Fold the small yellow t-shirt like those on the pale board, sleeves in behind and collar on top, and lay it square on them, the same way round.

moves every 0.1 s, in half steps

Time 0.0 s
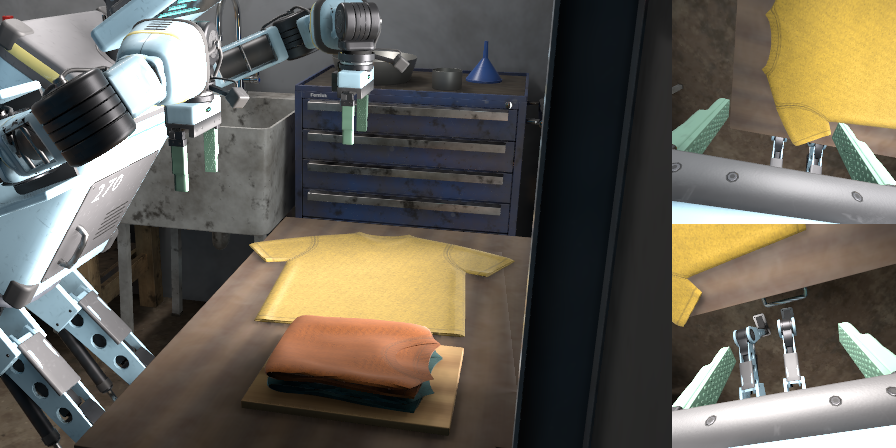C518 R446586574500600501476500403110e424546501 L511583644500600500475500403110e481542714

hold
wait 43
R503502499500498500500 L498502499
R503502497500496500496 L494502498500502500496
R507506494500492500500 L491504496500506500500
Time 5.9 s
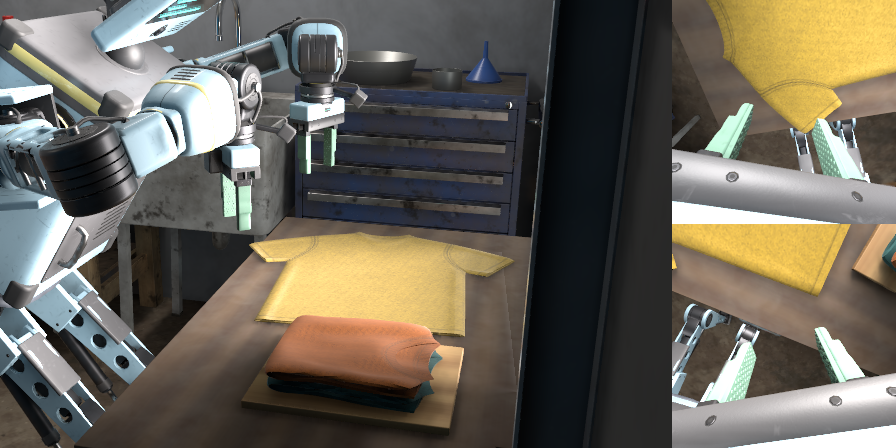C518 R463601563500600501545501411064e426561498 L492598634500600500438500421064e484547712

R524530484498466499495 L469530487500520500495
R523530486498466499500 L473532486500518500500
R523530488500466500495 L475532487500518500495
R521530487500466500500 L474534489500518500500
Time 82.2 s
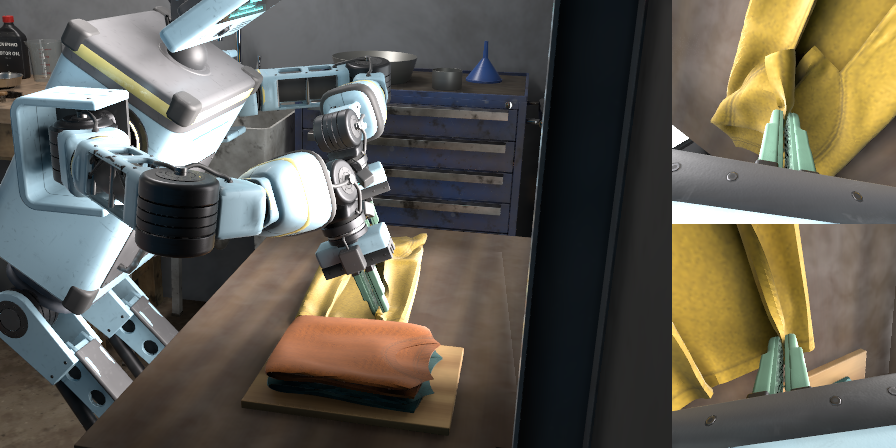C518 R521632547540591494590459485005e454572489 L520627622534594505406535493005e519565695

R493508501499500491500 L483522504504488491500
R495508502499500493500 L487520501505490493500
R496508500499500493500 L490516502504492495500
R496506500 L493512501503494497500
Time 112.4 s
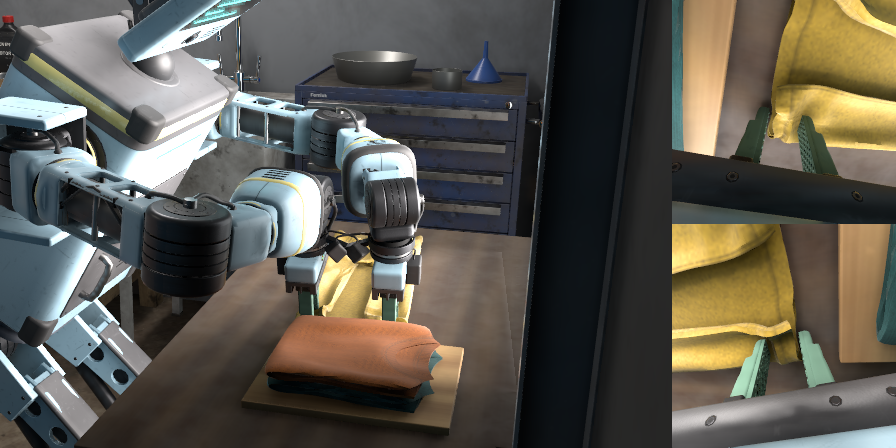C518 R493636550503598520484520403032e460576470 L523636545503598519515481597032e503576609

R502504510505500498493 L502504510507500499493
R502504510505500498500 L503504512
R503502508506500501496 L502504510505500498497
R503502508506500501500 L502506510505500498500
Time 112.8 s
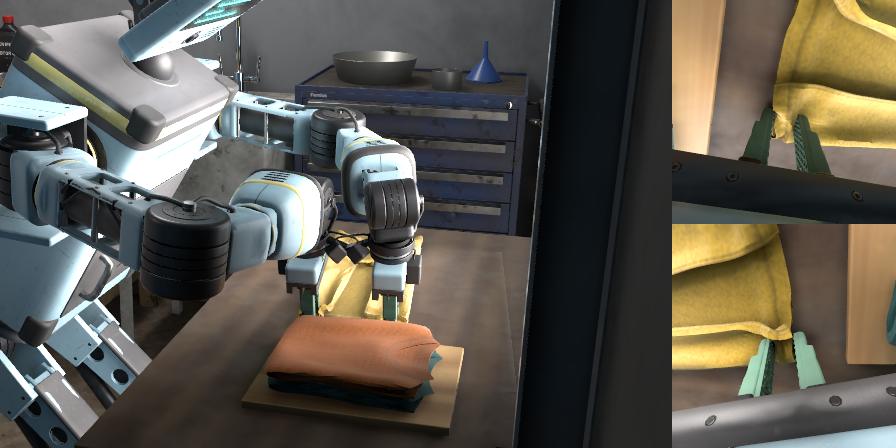C518 R493636552503597523484523404022e459577470 L524636546504597522515478596023e503576609

R501502507504500500496 L501504507504500500495
R501504507 L502504510
R501504507501500498495 L503504508503500499495
R501502507 L502504510
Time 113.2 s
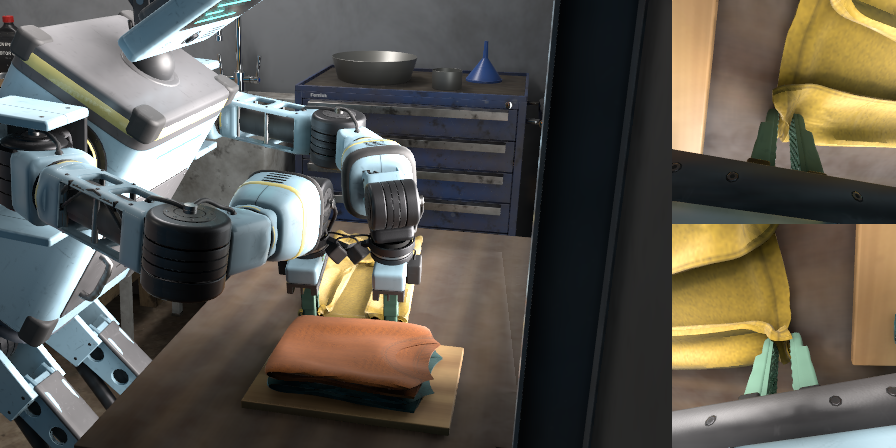C518 R493636553504597524484524404014e460577470 L524636547504597523515476596014e503576609

R501502507500500500493 L501504509502500501493
R502502505500500500493 L501504507502500501493
R501504503
R500504500
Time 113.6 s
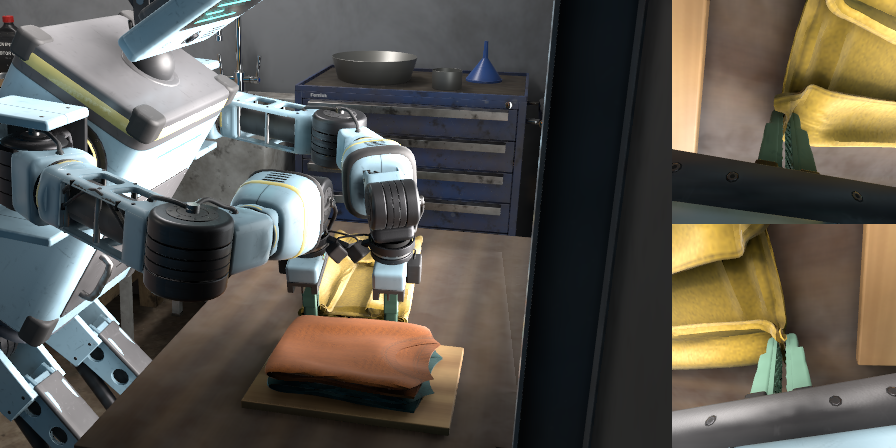C518 R493636554504597524484524404007e460577470 L524636549504597524515475596005e503576610

hold
R500504500 L500506500
hold
hold
hold
R500506500 L500504500
hold
R500504500
hold
hold
L500506500
hold
hold
R500506500
L500504500
hold
R500504500
L500506500
hold
hold
hold
hold
L500504500
R500506500
hold
R500504500 L500506500
hold
hold
hold
hold
R500506500
hold
hold
R500504500 L500504500
hold
L500506500
hold
hold
hold
hold
R500506500
L500504500
hold
R500504500
L500506500
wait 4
R500506500
hold
hold
R500502500 L502502501
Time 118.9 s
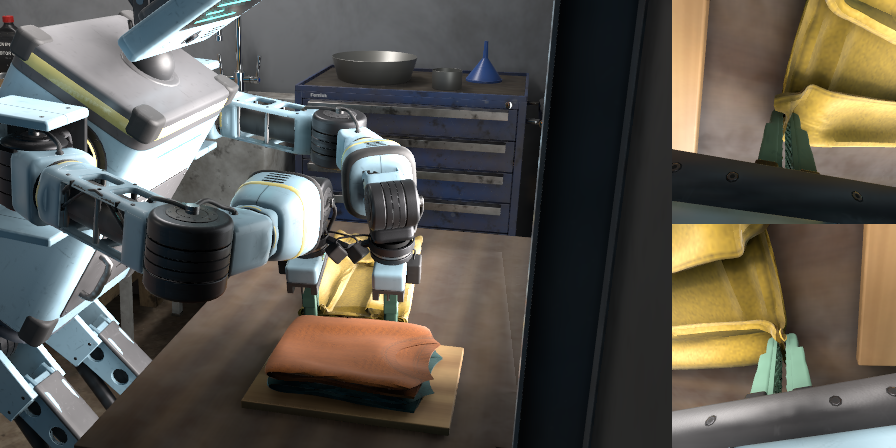C518 R493637554505597524485524404007e460578470 L524636549504597524515475596005e503576610

R502498501 L502498501
R501492503499500502500 L501492503497502501500
R500484504497500501500 L500484504
R501478507497500501500 L502476505496500500500
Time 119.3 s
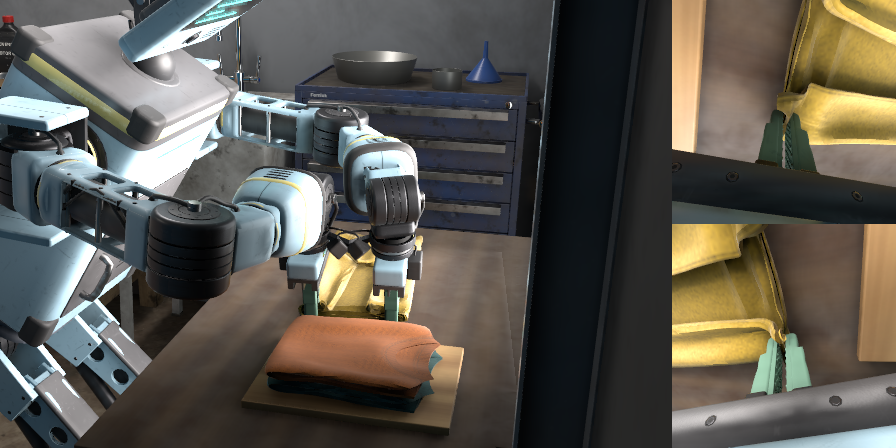C518 R494635555504597523484524404006e461576471 L524634549504597523515476596005e504575611

R501472507497500501500 L501470507496500500500
R502466510495500502500 L502466510496500500500
R503462512493500501500 L502464512495500502500
R504462517495500502500 L504462517495500502500
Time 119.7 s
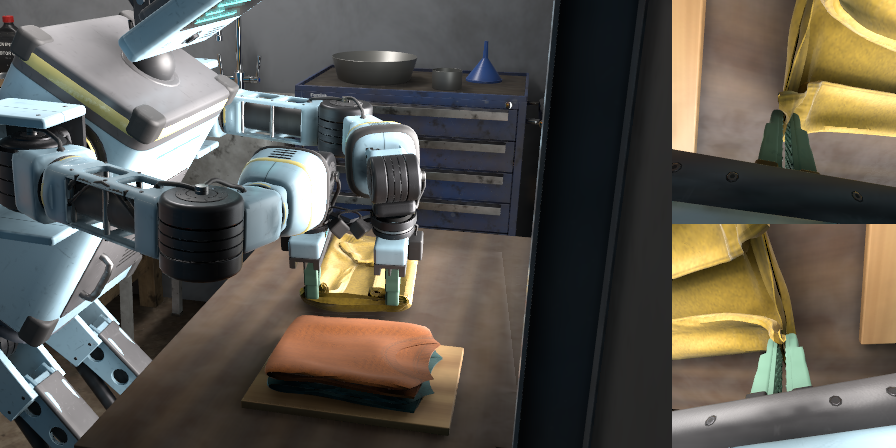C518 R494627557503598520484520403006e464572474 L525627551503598520516480597005e506572616

R504462517495500502500 L504462517495502502500
R502464516493500501500 L504464517493500501500
R503464519493500501500 L503464519493500501500
R504464521493500501500e518464529 L503464523493500501500
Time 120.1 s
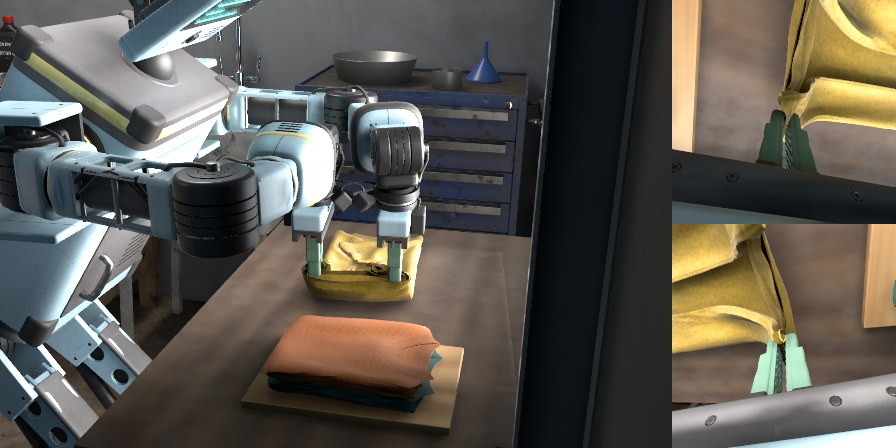C518 R495619561502599515484515403006e468567480 L525619555503599515516485598005e509569623

R503464523493500501500e518464534 L505464524493500501500
R504466526493500501500 L504466526493500501500
R506468527493500501500 L504468526493500501500
R507472525493500501500 L504472526495500502500
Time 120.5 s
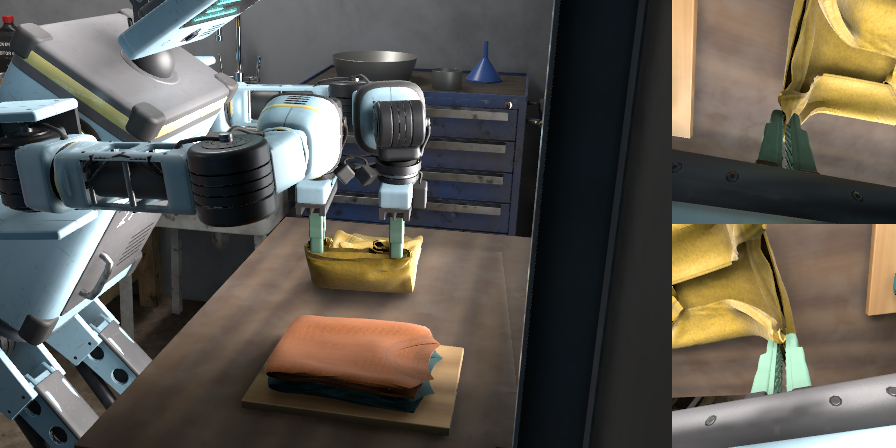C518 R495611566501600510484510402006e472560488 L526611561502600509516491598005e511566631

R503474523494500499500 L505472524495500502500
R502478520496500500500 L505478519495500502500
R502484516496500500500 L503484514
R502490510 L502490510497500501500
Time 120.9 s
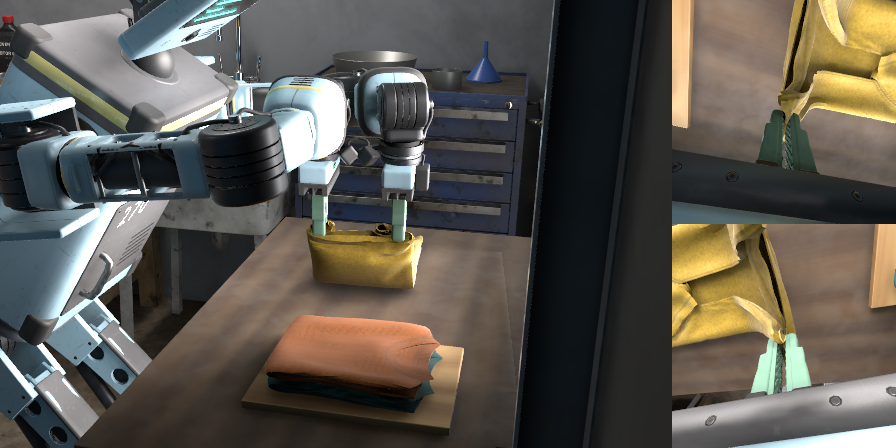C518 R496607571500600506484506401006e474556494 L527606565501600506516494598005e512564637

R502494505 L502494505e501492513
L501498503
hold
hold
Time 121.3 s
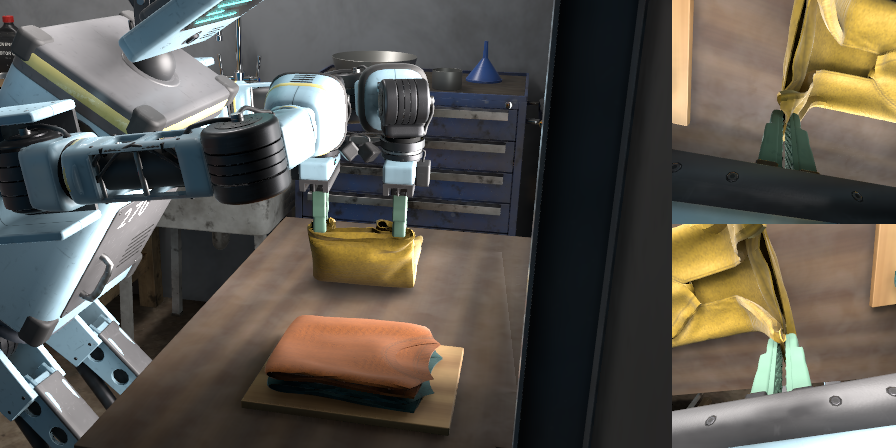C518 R496606572500600506484506401006e474556495 L527605566501600505516495599005e512563638

hold
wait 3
B500501500
B500504500
B499508500
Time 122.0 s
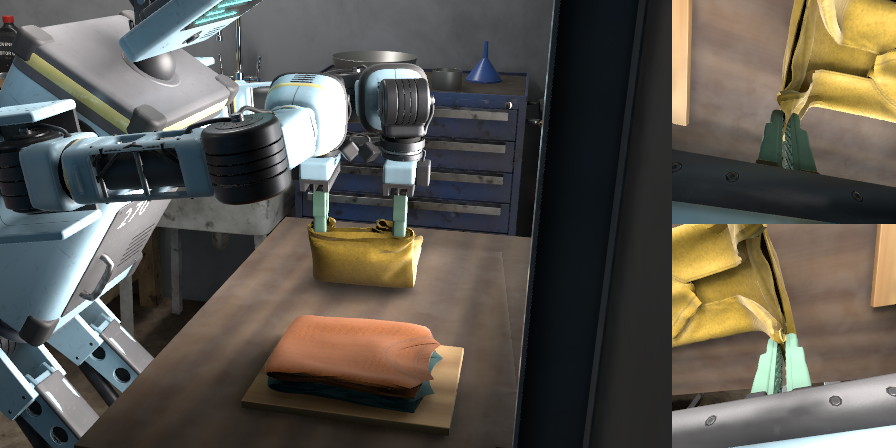C518 R496606572500600506484506401006e475556495 L528606567500600505516495599005e512563639

B499513500
B499518500
B498522499
B497525499
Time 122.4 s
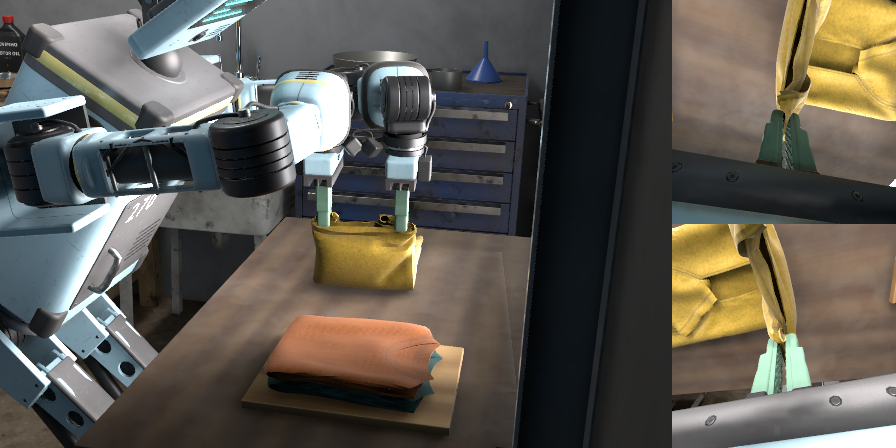C518 R498606581500600506484506401006e476556502 L529606575500600505516495599005e513563646

L499500502 B497529500
B498532500
B498534499
B497535499
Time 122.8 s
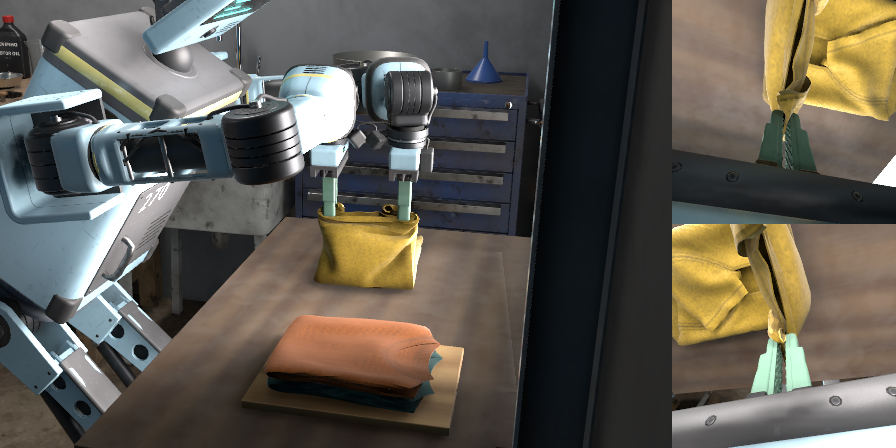C518 R500606595500600506484506402006e478556516 L531606589500600505517495598005e516563660

B497536500
B497536500
B497537499
B497536499
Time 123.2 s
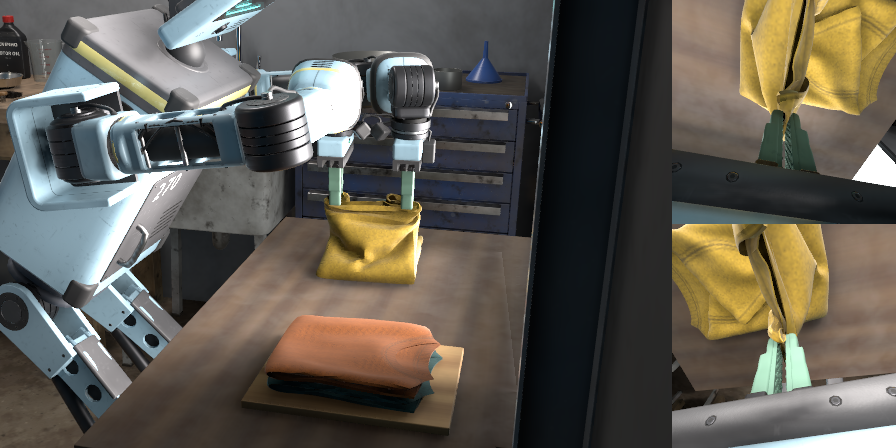C518 R503606611500600506483506402006e480556532 L534606605500600505517495598005e518563675

B497534500
B497531500
B497528499
B498525499
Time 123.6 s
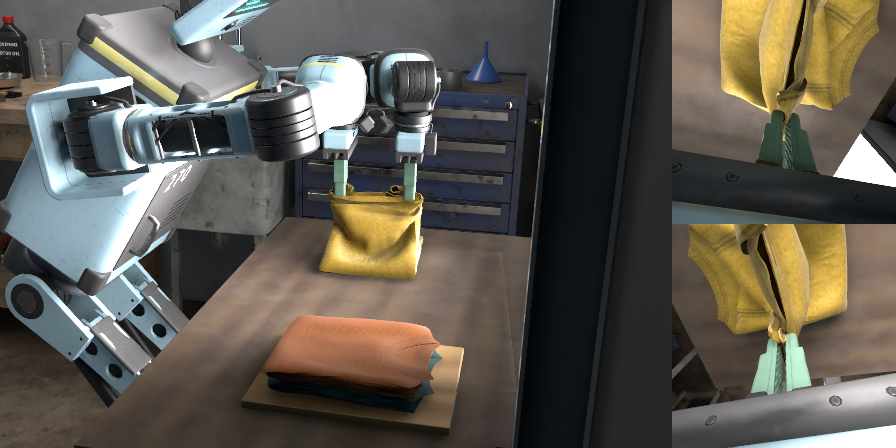C518 R505606624500600506483506402006e482556546 L536606618500600505517495598005e521563689

B498521500
B499518500
B499513500
B499508500
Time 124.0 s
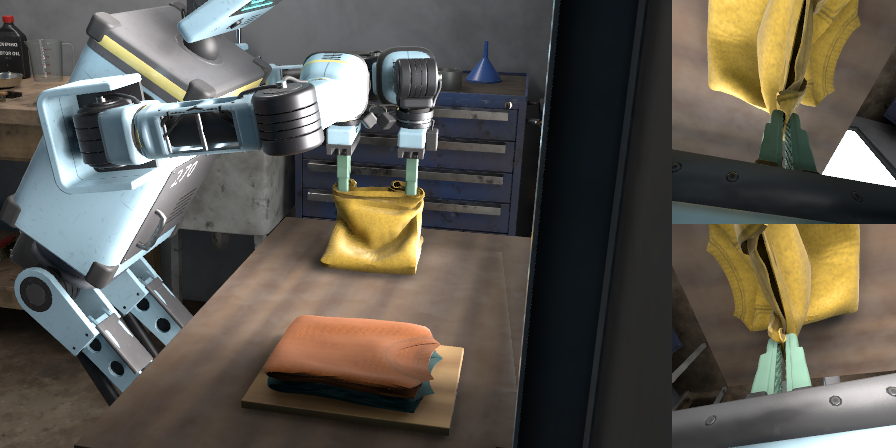C518 R506606631500600505483505402006e484556554 L537606626500600505517495598005e522563697

B500504500
hold
hold
hold
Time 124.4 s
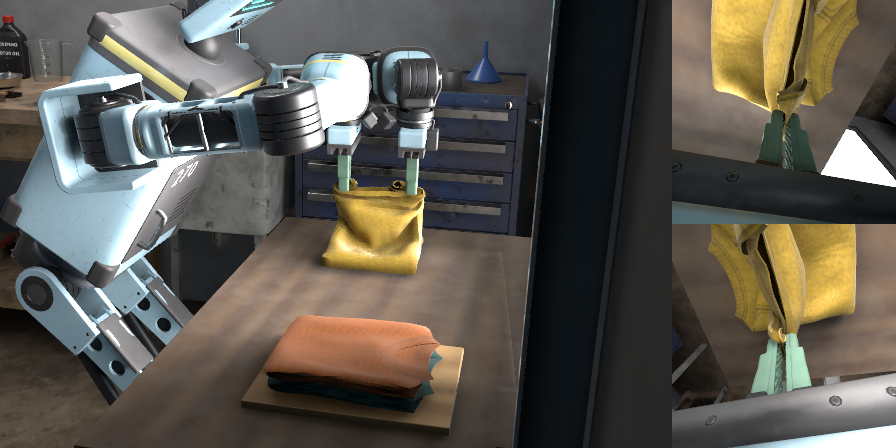C518 R506606631500600506483506402006e484556555 L538606626500600505517495598005e522563698

hold
hold
R500502500 L500502500
R501504503497500501500 L501504503497500501500
R500508504496500500500 L502508505496500500500
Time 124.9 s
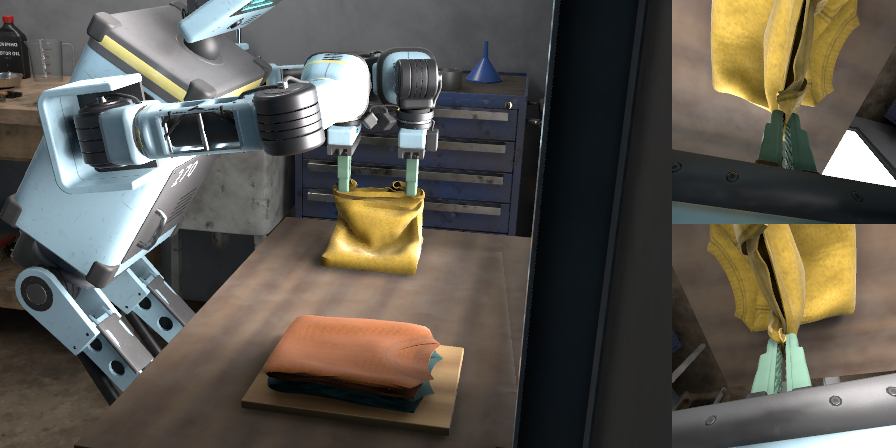C518 R506606632500600504483504401006e484556555 L537606626500600504517496598005e522564699

R501510507494500499500 L501510507496500500500
R502514510493500501500 L501516509493500501500
R502518512490500502500 L502520512490500502500
R503524514488498502500 L503522514488498502500
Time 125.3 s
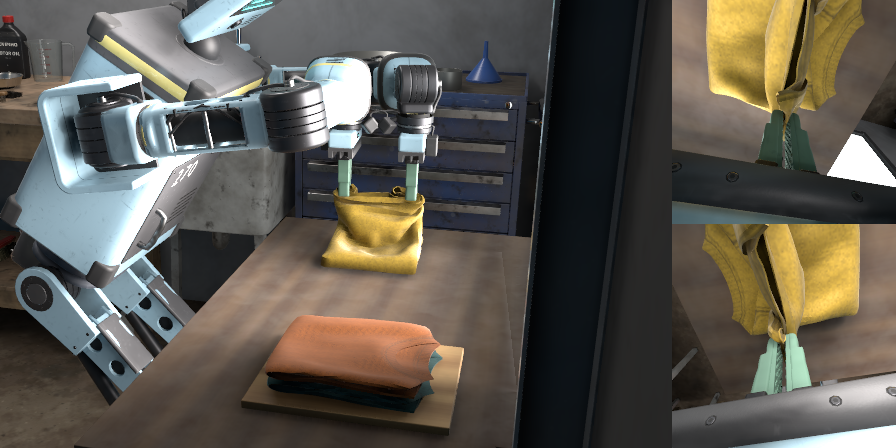C518 R507610634499600498484498401006e486557560 L538610628499600498517502599005e523567703

R503526514487498501500 L503524514487498501500
R503526514487500501500 L503528514486500503500
R503528514486500503500 L503528514486500503500
R501528513486500503500 L503528514486500503500
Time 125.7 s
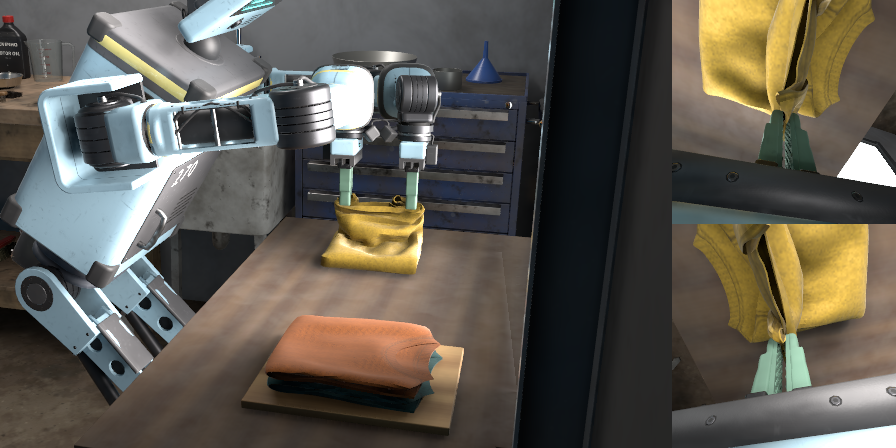C518 R507616637498599487484487402006e489558568 L538616631498599487516513598005e523572712

R502528512487500501500 L503528512488500503500
R502528512487500501490 L502528512488500503500
R502528512488500503500 L502528512486500503500
R502526512488500503500 L502526512487500501500
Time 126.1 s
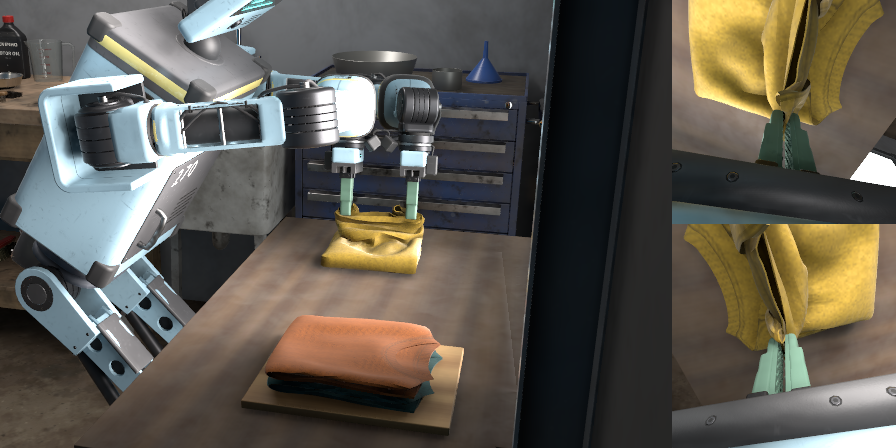C518 R507622640496597478485477404005e490560577 L539622634496597477516523596005e522578720

R502526510487500501500 L502526510488500502500
R501526507487500501500 L501526509488500503500
R501526507488500502500 L501524507488500503500
R501522507490500502500e502504531 L501522507488500502500e493510527
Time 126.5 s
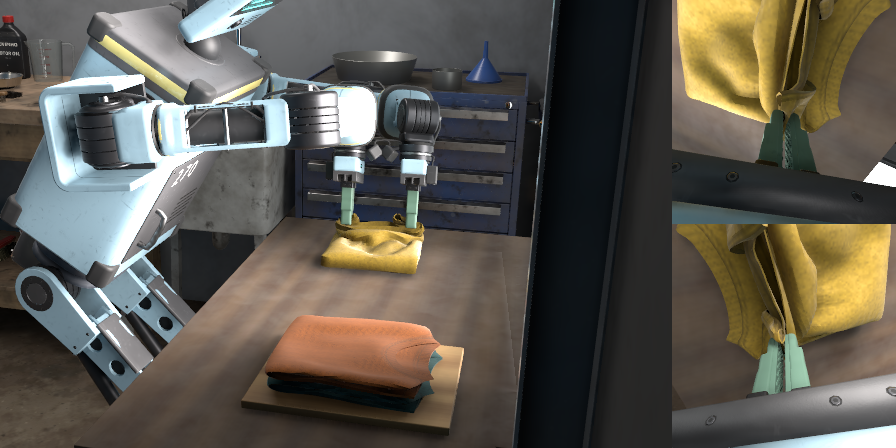C518 R508628642495595469485468406005e491563584 L539627636494595469515532594005e520584726

R502518505490500502500 L502520505491500501500e492510523
R500514504491500501500 L502514505493500501500
R501512503 L501512503493500501500
R501508503497500501500 L499508502
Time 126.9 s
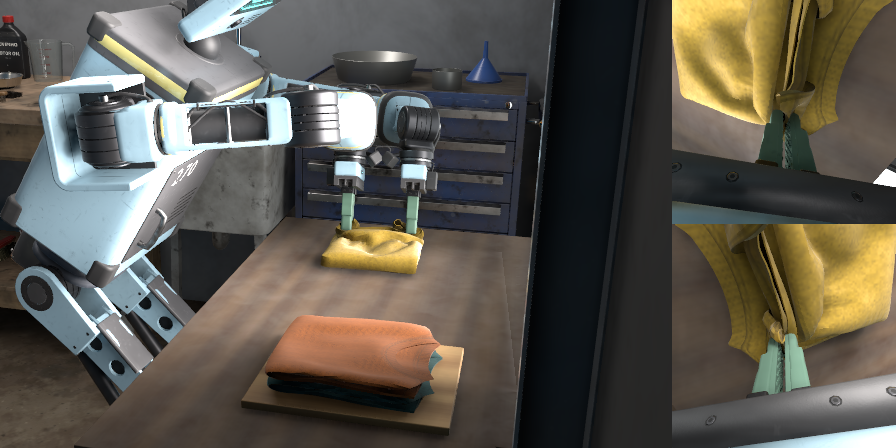C518 R508631642494593464485464408005e491563589 L539631637494593463515537592005e519586730

R500504500497500501500 L500506500
R500502500 L500502500
hold
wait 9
R499498502500500500510 L501500503
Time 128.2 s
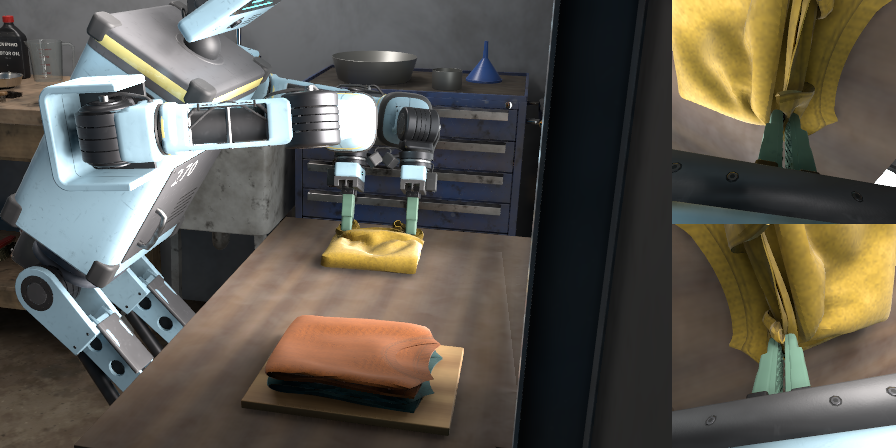C518 R508631643494593463485463408005e491564590 L539631637494593463515537592005e518586730

R500498504500500500509 L501498503500500500509
R501496507 L502498505
R501496507502500501507 L502498505500500500514
R501498507503500499500 L501498507
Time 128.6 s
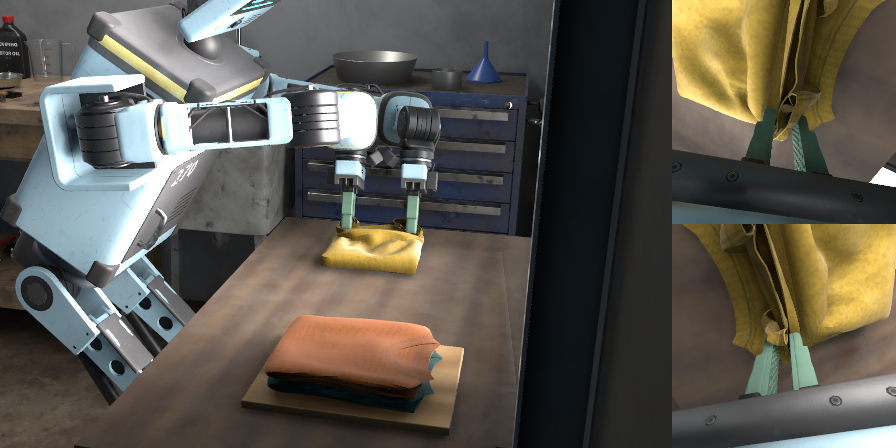C518 R508631644494593464485463408015e491564591 L540630638494593463515537592021e518586731

R502500505503500499513 L501498507503500499507
R499500506 L501498507
R499500506503500499507 L502500505502500501507
R501500507 L501500507503500499500
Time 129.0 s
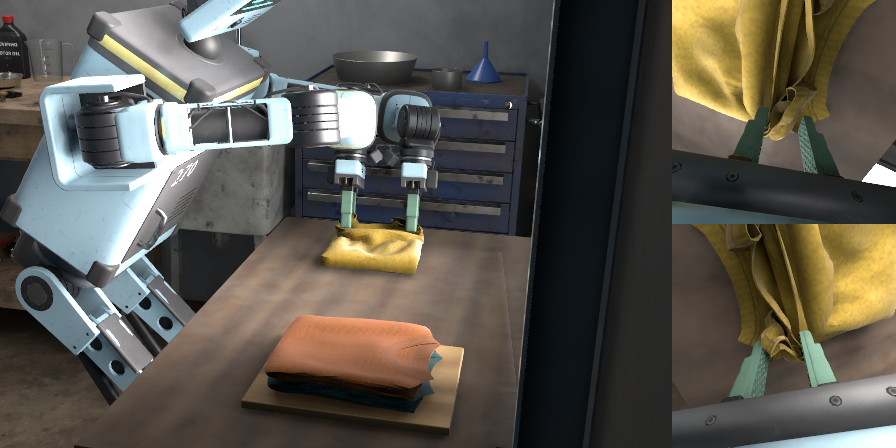C518 R508631645495594465485465408035e491564591 L540630639494593465515536592035e518586732

R501500507503500499507 L501500507504500500507
R499500508504500500500 L503500508504500500500
R499500508504500500507 L503500508504500500507
R501500507504500500500 L503502508505500498500
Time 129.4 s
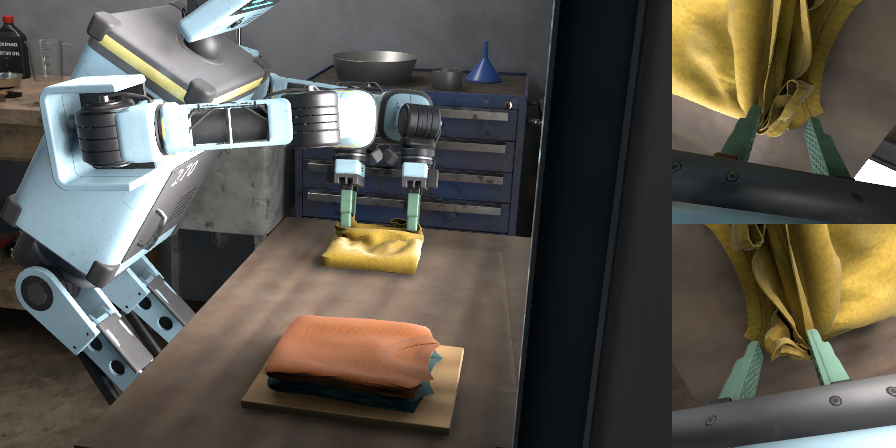C518 R508630647495595468485467407049e491564591 L540630641495594468515533593049e518585732

R501500509507500499507 L501502507505500498508
R499502508507500499500 L501500507506500501500
R499502508506500501500 L501500507506500501500
L502500505
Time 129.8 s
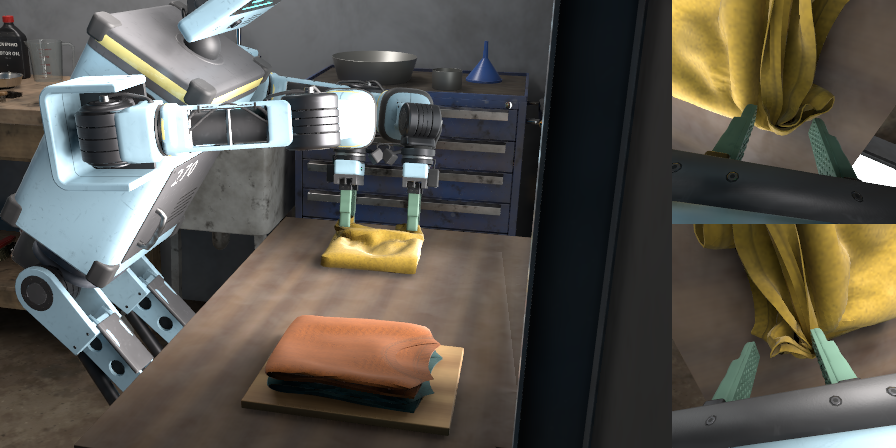C518 R508631649495596472485472405056e491565590 L541630643495596472515528595057e519584731

hold
hold
L500500500
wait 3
R500502500 L500504500501500498500
R500508500501500498500 L501508498
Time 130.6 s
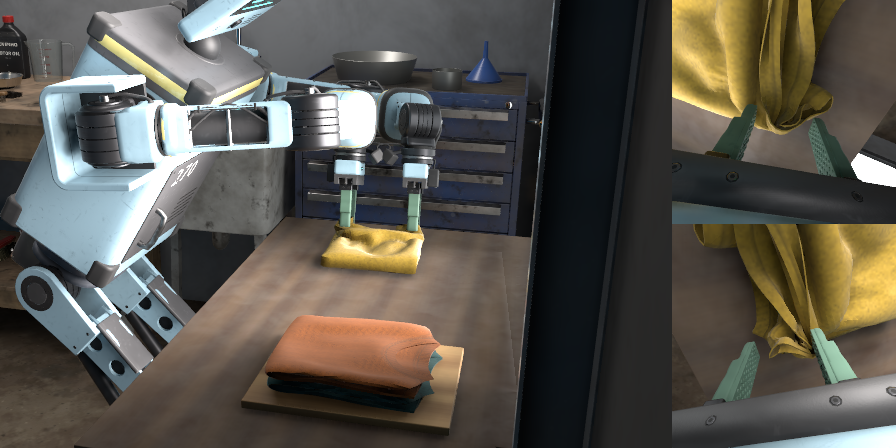C518 R508631649495596473485472405056e491565590 L541631643496596473515528595057e519584731

R501512498501500498503 L499512497503500499503
R499512497 L499516497
R499512497503500499503 L499516497
R501512498 L498514499502500501500
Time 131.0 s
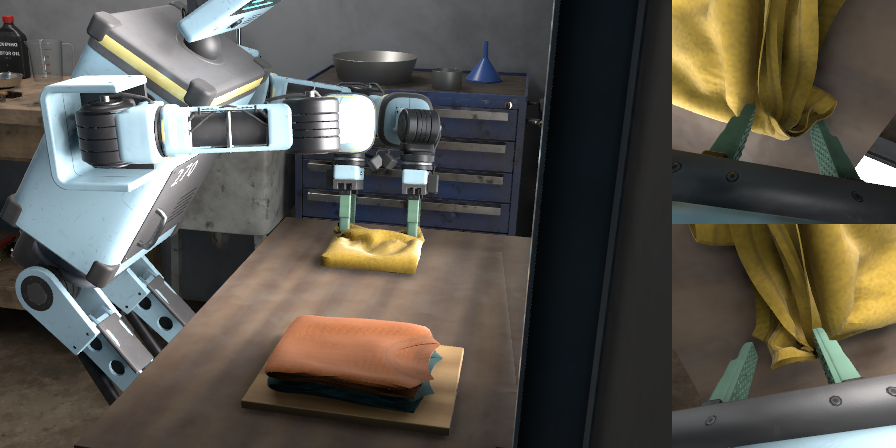C518 R508634648496596474485474405060e491566589 L541634642496596474516527595060e519585730

R502512496 L498512499
R501510498 L501510498
R501508498 L501510498
L501508498
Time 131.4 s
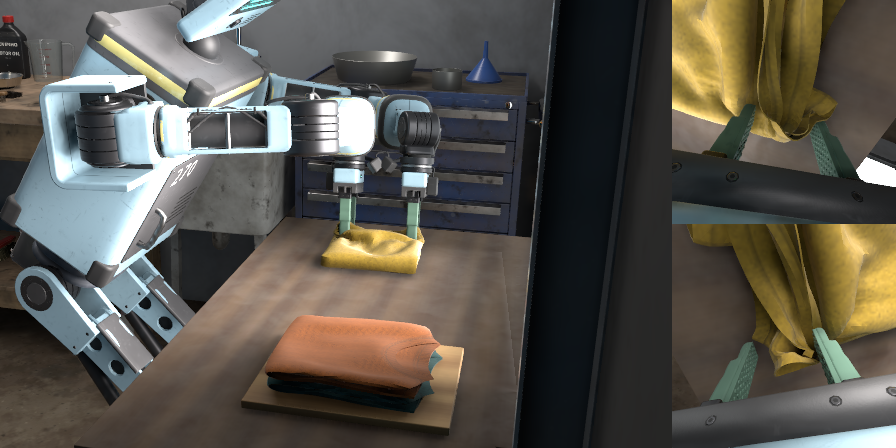C518 R508635648497597475484474405060e491567589 L541635642496597475515525595060e519586730

R501506498
L501506498
L500506500498500499500
R501504498
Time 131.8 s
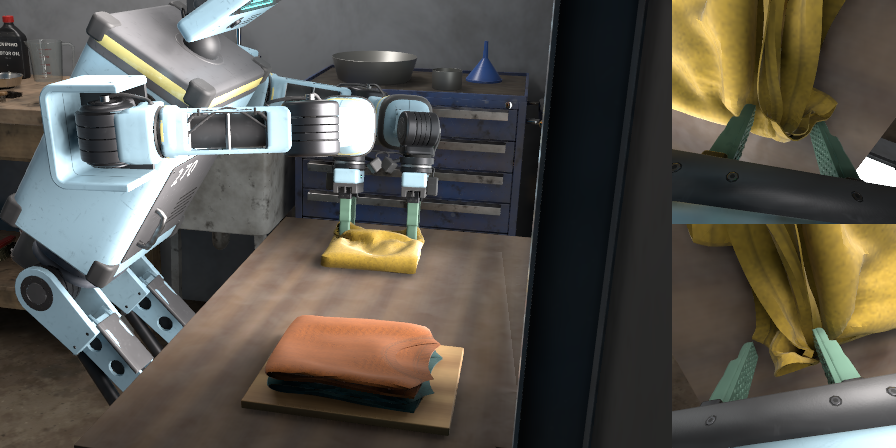C518 R508635648496597475484475404060e491567588 L541635642496597475516525595059e519586730

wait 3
R501506498
hold
hold
R501506498500500500500 L501506498500500500500
R501506498504500502500 L501508498504500500500
R501508498506500501500 L501508498506500501500
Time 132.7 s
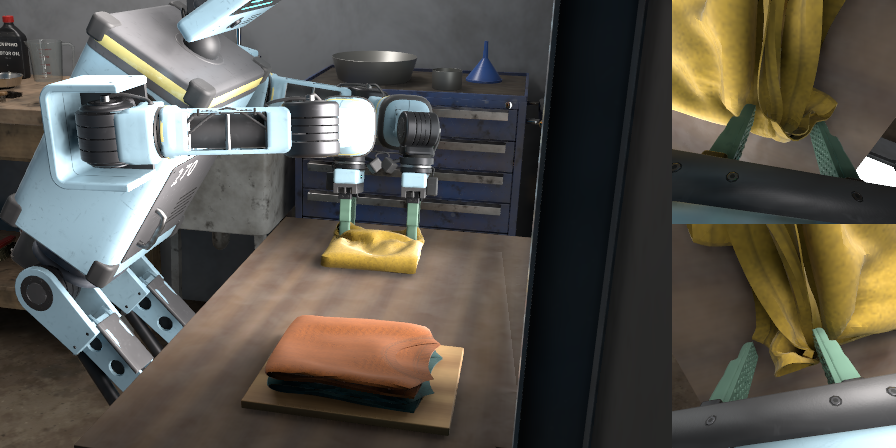C518 R508635648496597477485476404060e491568587 L541635642497597477516524596060e519585729

R500508500507500499500 L500508500506500501500
L500506500504500500500
L500506500503500499500
R501504498498500499492 L501506498500500500492
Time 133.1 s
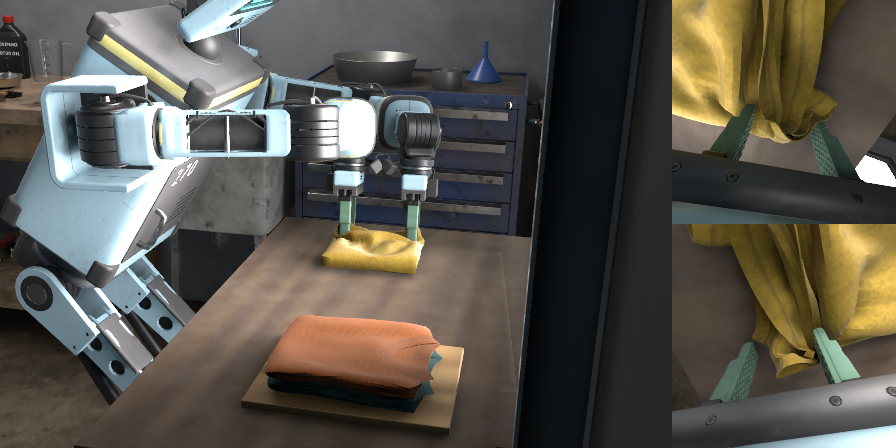C518 R508635648497598480484480403060e491568585 L541635642497598481516519597060e520585727

R500504496496500500500 L500506496495500502500
R499504493495502502493 L499506493493500501490
R499504493493500501500 L498506490493500501500
R499504493493500501496 L498504490493502501495
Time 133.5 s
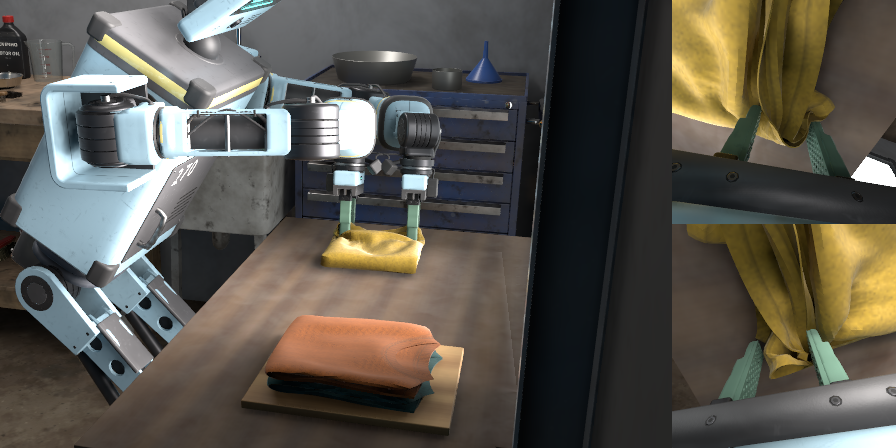C518 R508635648496597477484477404047e492568586 L541635642496597478515522596048e519585728

R499506491490500502500 L498504490490502502500
R499504491490500502493 L499504493490500502495
R500506489490500502500 L499506491488500502500
R499504491488500502496 L499506493488500502494
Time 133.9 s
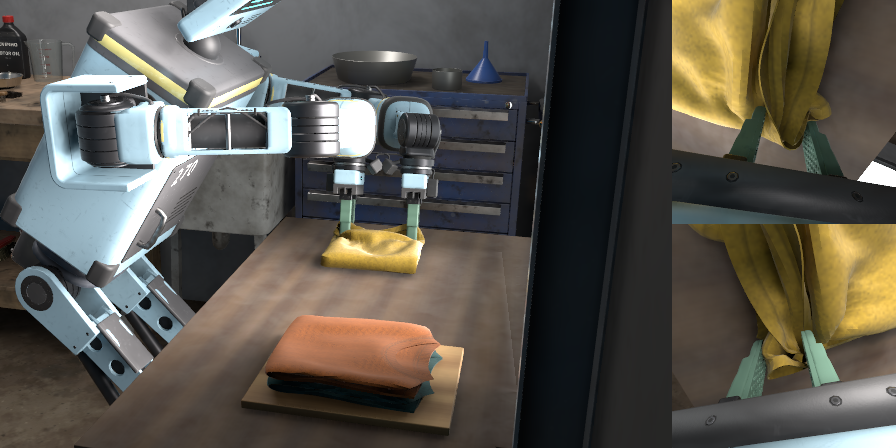C518 R508635647495596472485472405038e491568589 L541635641495596472515528595039e519587729

R500504489486500503500 L499506491486500503500
R499506491488500502493 L499504491488500503494
R499506491488500502500 L499506491488500502500
R499504491491500501496 L499504491491500501495
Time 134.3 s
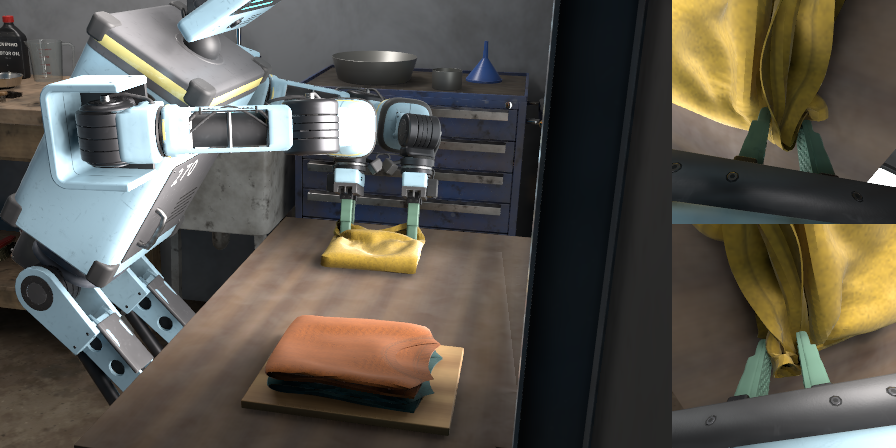C518 R508635646494593465485464408027e491568592 L540635640494593465515536592027e517589732

R499504491
R499502491497500501493 L499502493497500501495
R499502491 L499500491
R501500494500500500492 L501500494500500500491
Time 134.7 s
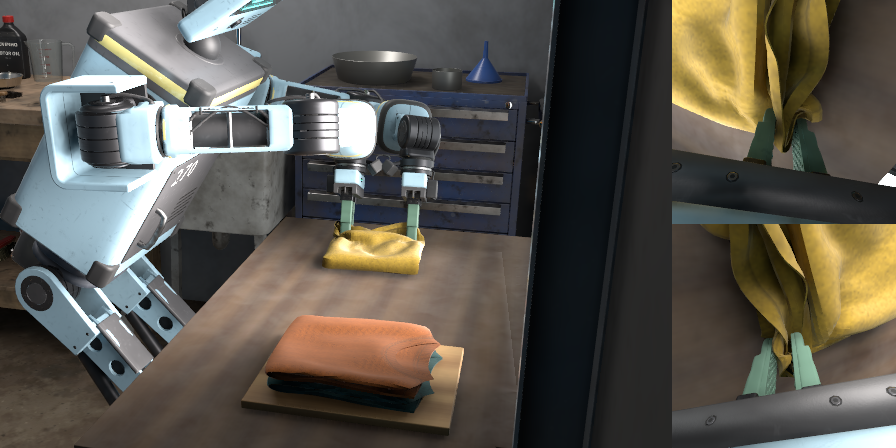C518 R508635644493593463485462409017e491568592 L540635639494592462515538591018e517589732

R500500496500500500492 L501502498500500500491
R499502497 L502504501500500500495
R500504500 L502504501500500500495
R500506500 L502506501
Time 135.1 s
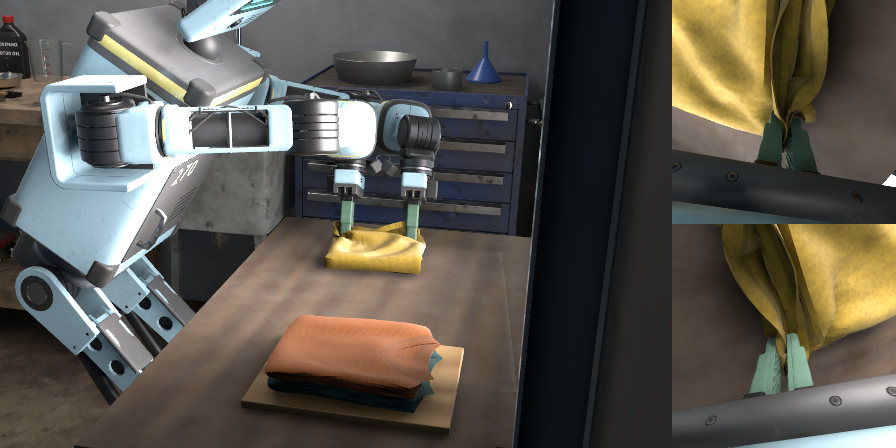C518 R508635644494593463485462409008e491568592 L540635638493592462515539591006e517589731

hold
L502506501
R501504498
R501506498
L504508502
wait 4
R499506497 L502506501
hold
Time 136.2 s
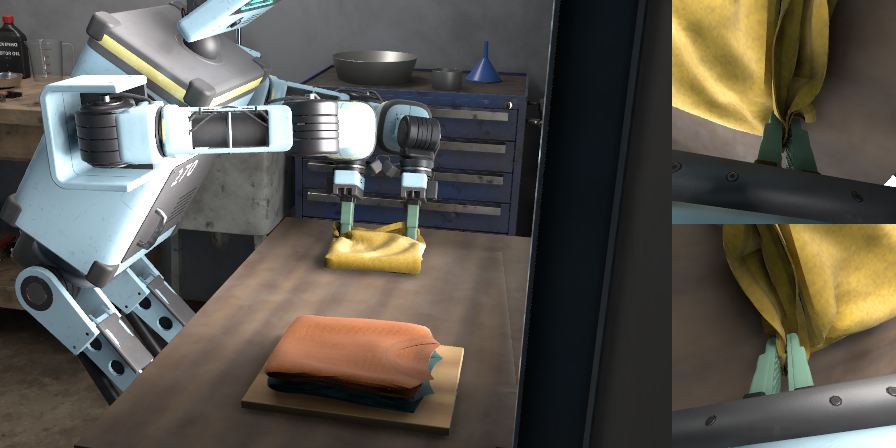C518 R508636644494592463485462409009e491568592 L540635638493592462515539591006e517590731

hold
hold
hold
hold
hold
hold
L504508502
hold
hold
hold
hold
hold
L502506501
hold
hold
hold
hold
L504508502
hold
hold
hold
hold
hold
hold
hold
L502506501
hold
hold
hold
hold
hold
hold
L504508502
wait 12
L502506501
hold
hold
L504506502503500499500
R501504498 L504504502
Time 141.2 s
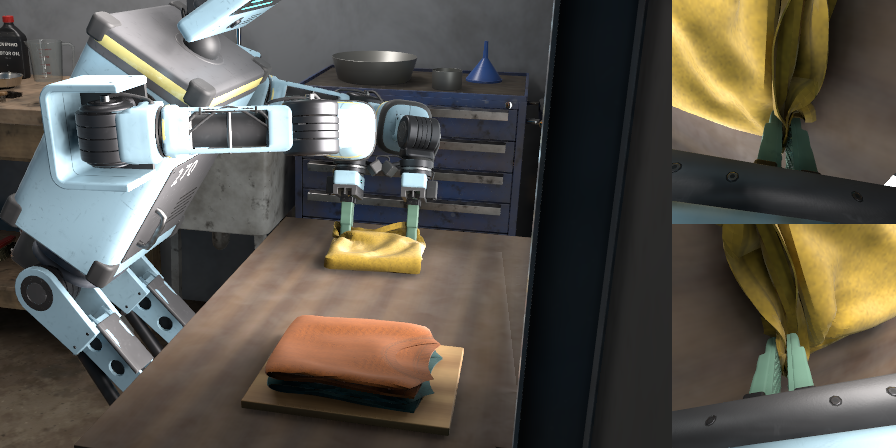C518 R508636644494592463485462409009e491568592 L540635638494592462515539591006e517590731

R501498498502500501500 L502500501504500500500
R499492497504500500500 L503494499504498500500
R500488496505498498500 L503488499507498499500
R500482496507498499495 L502480496508500497500
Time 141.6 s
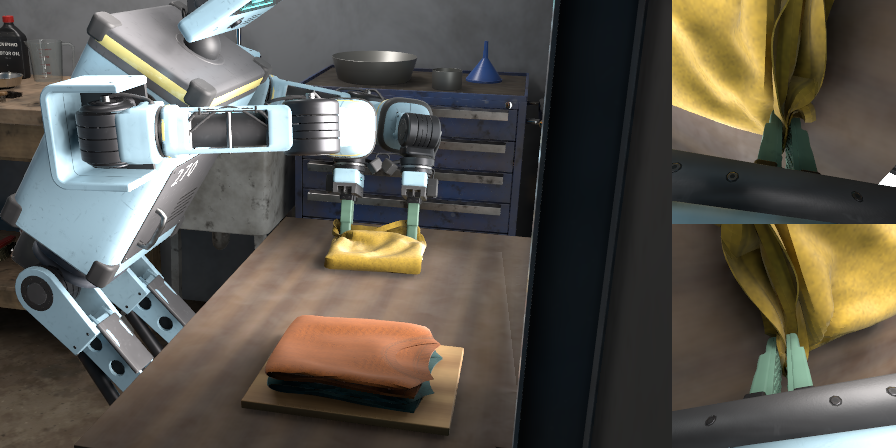C518 R508634643495593465485464408008e491567589 L540634638494593465515536592006e518588730

R499478497506500501500 L502478496508500497500
R499476497506500501500 L500478496507500499500
R499476497507500499500 L499478497507500499500
R499478497507500499500 L499476497507500499500
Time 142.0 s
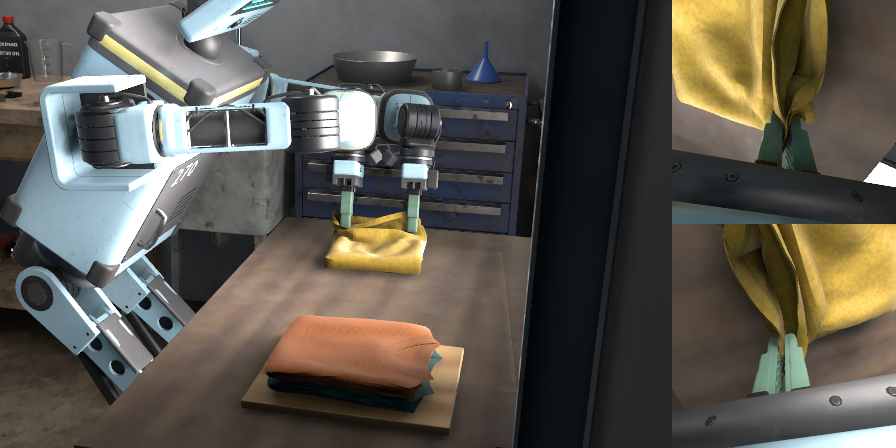C518 R507629642495595470485469406005e491564585 L540629637495595470515530594006e520585727

R499478497507500499500 L500478496507500499500
R500478496507500499500 L502478496507500499500
R499480497504500500500 L499480497507500499500
R499484497504500500500 L499484497
